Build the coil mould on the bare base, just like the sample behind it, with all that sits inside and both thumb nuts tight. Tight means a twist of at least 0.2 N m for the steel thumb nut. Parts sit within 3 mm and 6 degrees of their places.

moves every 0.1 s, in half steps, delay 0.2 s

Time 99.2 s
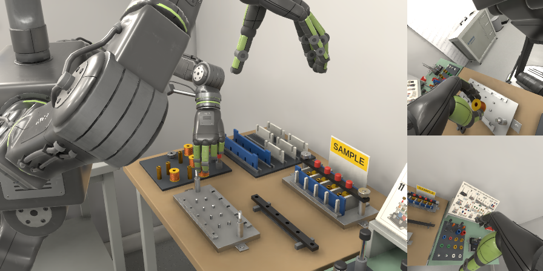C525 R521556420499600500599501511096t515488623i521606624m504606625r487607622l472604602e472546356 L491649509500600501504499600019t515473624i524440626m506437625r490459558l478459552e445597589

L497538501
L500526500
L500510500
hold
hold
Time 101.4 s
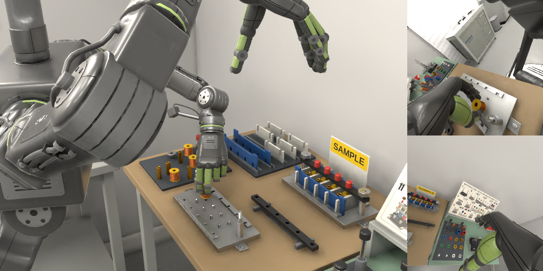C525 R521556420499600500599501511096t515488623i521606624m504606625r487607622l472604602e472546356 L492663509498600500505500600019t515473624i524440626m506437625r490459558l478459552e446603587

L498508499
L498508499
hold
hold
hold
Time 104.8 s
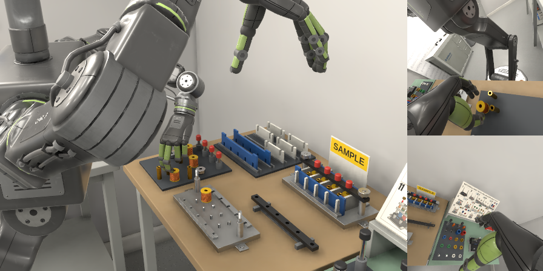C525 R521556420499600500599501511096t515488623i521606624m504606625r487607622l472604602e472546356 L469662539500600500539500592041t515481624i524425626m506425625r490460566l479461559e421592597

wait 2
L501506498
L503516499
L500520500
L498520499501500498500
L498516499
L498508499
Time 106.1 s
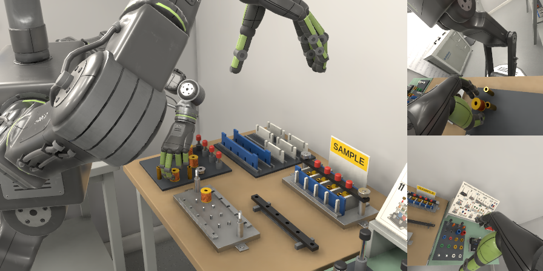C525 R521556420499600500599501511096t515488623i521606624m504606625r487607622l472604602e472546356 L469668539501600501539499592041t515481624i524425626m506425625r490460566l479461559e422594596

Li500506500m500505500
Lt500496500i500506500m500505500
Lt500496500i500506500m500505500
Lt500496500i500507500m500505500
Lt500496500i500507500m500505500
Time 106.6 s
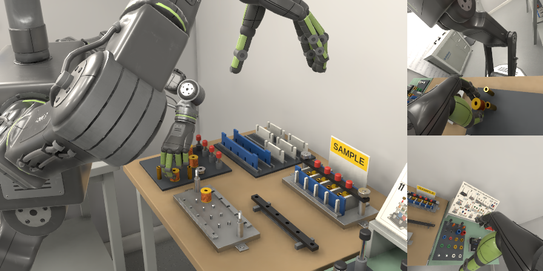C525 R521556420499600500599501511096t515488623i521606624m504606625r487607622l472604602e472546356 L469668539501600501539499592027t515475624i524434626m506433625r490460566l479461559e422594596

Lt500499500i500502500m500505500
Lt500498499i499503499m500501499
Lt501493498i499504498m500502498r500499498l500500499
Lt501491498r500500497l501500497
Lm500503499r500500497
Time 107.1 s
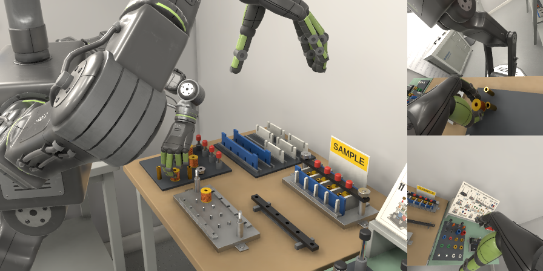C525 R521556420499600500599501511096t515488623i521606624m504606625r487607622l472604602e472546356 L469668539501600501539499592021t515474624i524439626m506437625r490460566l479461559e422594596

Li499504499r500500497l501499497
Li499505499r500500497
Lr500500497l500500498
Lr500500497l500500498
hold
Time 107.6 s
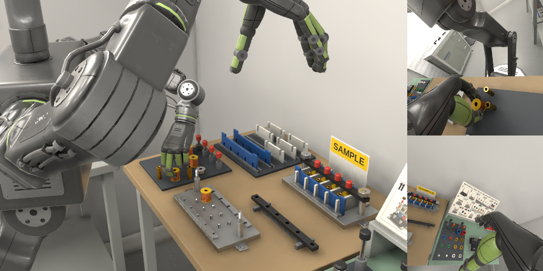C525 R521556420499600500599501511096t515488623i521606624m504606625r487607622l472604602e472546356 L469668539501600501539499592020t515473624i524439626m506437625r490460561l479460555e422594596

L498494499
L498472499r500499499l500499499
L498448499
L499428497
L502420492r500499499
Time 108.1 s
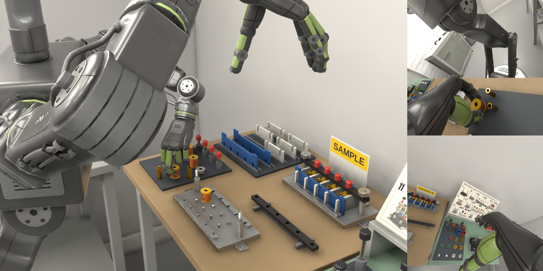C525 R521556420499600500599501511096t515488623i521606624m504606625r487607622l472604602e472546356 L469665539501600501539499592020t515473624i524439626m506437625r490460559l479460553e422593596

L518430469
L535446444e563510488
L549466425e586520481
L556482417e595522473
L556492413
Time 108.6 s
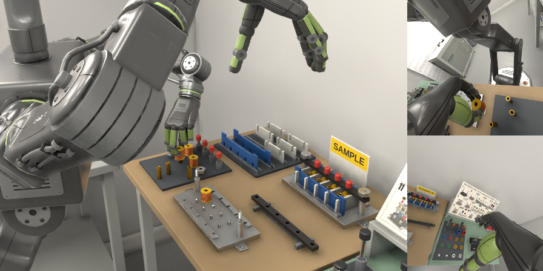C525 R521556420499600500599501511096t515488623i521606624m504606625r487607622l472604602e472546356 L474647533501600501539499592020t515473624i524439626m506437625r490458558l478459552e426591596

L554496413
L553502418
L549510425
L536530443
L523548460
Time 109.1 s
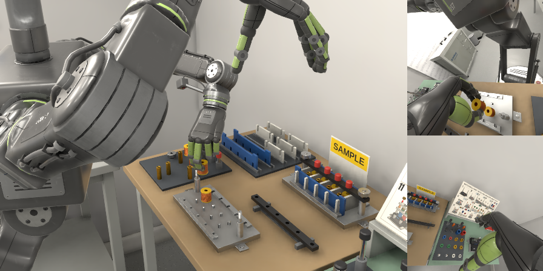C525 R521556420499600500599501511096t515488623i521606624m504606625r487607622l472604602e472546356 L491646507500600501539499592020t515473624i524439626m506437625r490458558l478459552e452598585

L510554483e515518483
L500550496e501516494
L499540502
L497526501
L497512501
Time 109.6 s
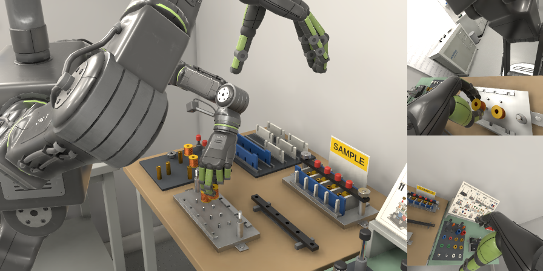C525 R521556420499600500599501511096t515488623i521606624m504606625r487607622l472604602e472546356 L496659500501600501539499592020t515473624i524439626m506437625r490458558l478459552e461604578

hold
hold
hold
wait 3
L499502502499500502500
L501504503501500503500
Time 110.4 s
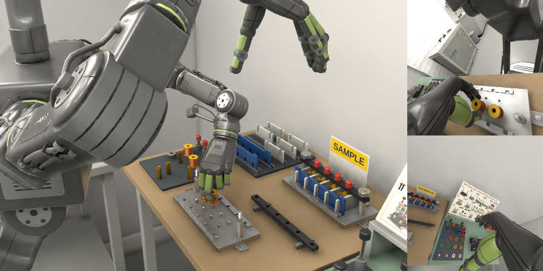C525 R521556420499600500599501511096t515488623i521606624m504606625r487607622l472604602e472546356 L496662500501600501539499592020t515473624i524439626m506437625r490458558l478459552e460606577

L499506502501500503500
L498508499
L498510499
L497508501
L497508501
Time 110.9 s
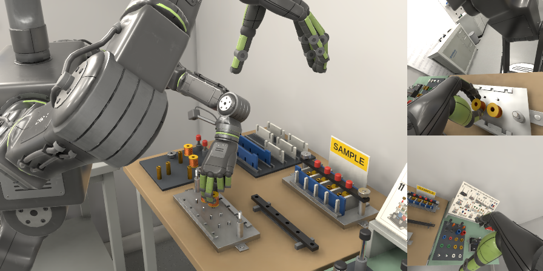C525 R521556420499600500599501511096t515488623i521606624m504606625r487607622l472604602e472546356 L496664500499600501539499592020t515473624i524439626m506437625r490458558l478459552e460607577

L497508501
hold
hold
hold
hold
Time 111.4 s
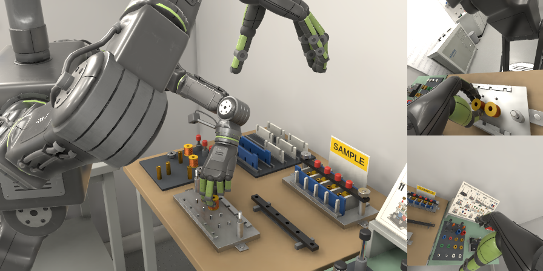C525 R521556420499600500599501511096t515488623i521606624m504606625r487607622l472604602e472546356 L496666501499600501539499592020t515473624i524439626m506437625r490458558l478459552e460608577

L500498500
hold
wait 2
Lt500496499i500502499m500501499
Lt500501500i500501500m500501500
Lt500502500i500498500m500498500
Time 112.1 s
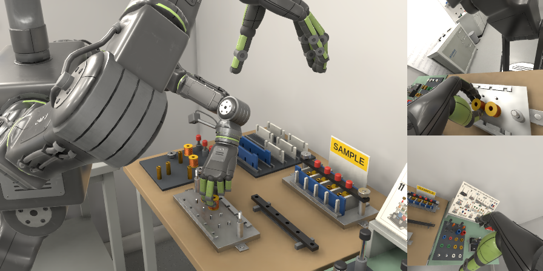C525 R521556420499600500599501511096t515488623i521606624m504606625r487607622l472604602e472546356 L496666501499600501539499592020t515473624i524439626m506437625r490458558l478459552e460608576

Lt500504500i500496500m500496500
L497498501t500508500i500488500m500491500r500500502l500500502
L497494501t500505500i500490499m500493500r500502503l501502503
L497476501t500502500r500501506
L497456501t500501500i500496500m500497500l501502503
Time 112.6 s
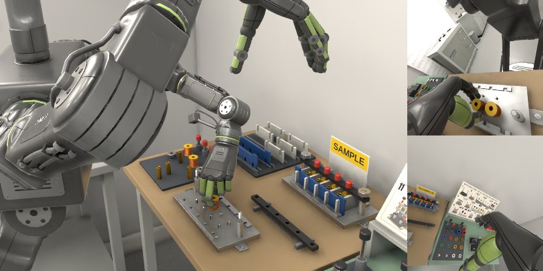C525 R521556420499600500599501511096t515488623i521606624m504606625r487607622l472604602e472546356 L496666501499600501539499592030t515477624i524433626m506432625r490458558l478459553e460608577

L495440509r500500504l500500502
L492432521m500498500l500500502
L488444548t500501500r500500502e472466532
L479464574l500500502e452470541
L476480588500500500500e440476543
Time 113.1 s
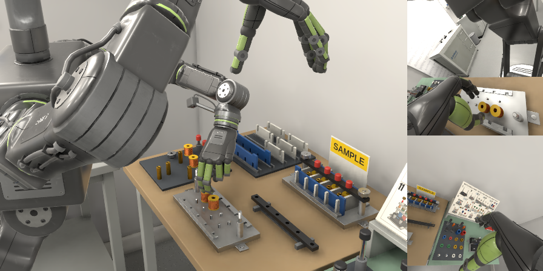C525 R521556420499600500599501511096t515488623i521606624m504606625r487607622l472604602e472546356 L496656502499600501539499592040t515480624i524425626m506426625r490460564l479461557e459603579

L475490592
L476494595
L476496595500500500500
L475498592
L476500591
